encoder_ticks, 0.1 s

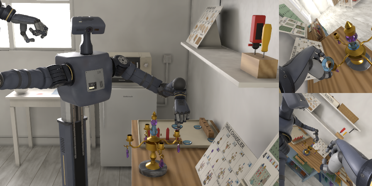R joints 123 83 -40 93 142 -113 -3, 220 -382 689, 17 30 -94, 48 81 34, 13, tips 18 27 107, 18 67 108, 6 43 74, -10 40 66, -22 39 60. L joints 46 43 -38 104 66 -75 -2, 556 180 243, -2 -2 -100, -73 69 0, 36, tips 15 -10 124, 15 -79 126, 7 -44 70, -10 -41 62, -22 -40 56. Torso joints 747. Base. Camera 1444 -1075 829, -65 71 -26, 73 68 1
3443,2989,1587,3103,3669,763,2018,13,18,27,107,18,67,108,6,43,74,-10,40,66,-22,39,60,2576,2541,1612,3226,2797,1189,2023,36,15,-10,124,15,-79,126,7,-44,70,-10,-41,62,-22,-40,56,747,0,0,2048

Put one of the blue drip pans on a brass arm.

3443,2990,1587,3103,3670,763,2018,13,17,27,107,18,67,108,6,43,74,-10,40,66,-21,39,60,2563,2542,1609,3225,2786,1206,2017,21,15,-15,124,15,-75,126,7,-44,69,-10,-41,62,-21,-40,56,747,0,0,2048
